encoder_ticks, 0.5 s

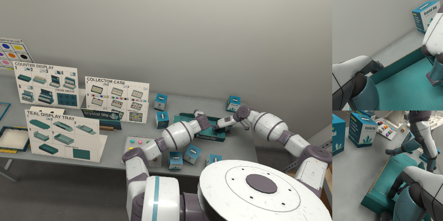R joints 72 47 -87 78 108 -57 -68, 661 -240 24, -6 -8 -100, 4 100 -8, 22, tips 25 27 135, 26 84 137, 8 55 81. L joints 47 16 -59 91 9 -78 59, 695 -66 40, 2 -1 -100, -100 -1 -2, 119, tips 18 45 129, 32 -153 142, 6 -152 150. Torso joints 560. Base. Camera -90 224 1269, 58 -4 -81, 6 -99 9
2863,2580,1062,2935,3275,1404,1272,22,25,27,135,26,84,137,8,55,81,2585,2229,1380,3089,2146,1163,2715,119,18,45,129,32,-153,142,6,-152,150,560,0,0,2048

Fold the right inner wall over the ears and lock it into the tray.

2817,2600,1139,2911,3419,1386,1142,40,21,15,144,23,96,140,8,54,92,2582,2226,1375,3082,2132,1169,2722,119,22,41,134,32,-148,145,6,-152,150,559,0,0,2048
